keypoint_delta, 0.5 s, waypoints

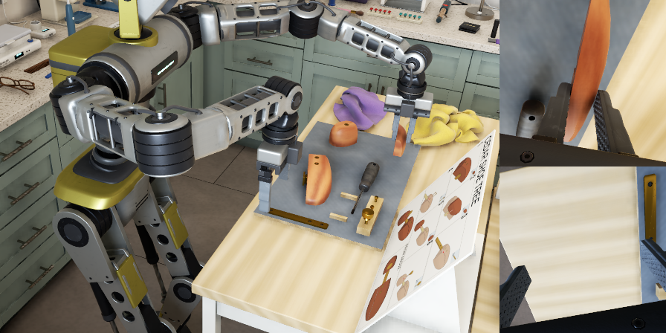R 80 716 1020, 0 100 0, 35 0 94, 110. L 418 782 1365, 1 100 0, 96 -1 -27, 25. Base. Camera 876, 2 55 84, 100 -4 0

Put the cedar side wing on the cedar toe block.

R500500500 L455477487484501484513501517 B500500500
